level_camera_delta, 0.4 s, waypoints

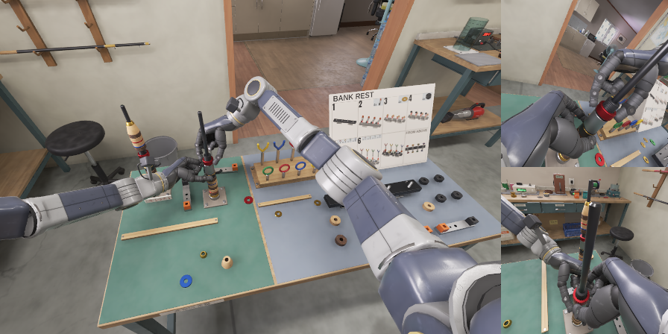R -123 458 490, -20 86 -46, -92 0 40, 19, tips 15 23 124, 15 71 125, 6 43 74, -10 40 66, -22 39 59. L -130 518 487, 92 38 10, 11 0 -99, 14, tips 15 -26 125, 15 -65 126, 6 -45 63, -10 -43 56, -22 -42 50. Base. Head -12 45. Camera 646, 0 71 70, 100 0 0

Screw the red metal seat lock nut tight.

R502500500500543500496t500501501i501495499m500500500r500500500l500500500 L500500500500500500486t501486497i502517495m500500500r500501501l500500500 B500500500
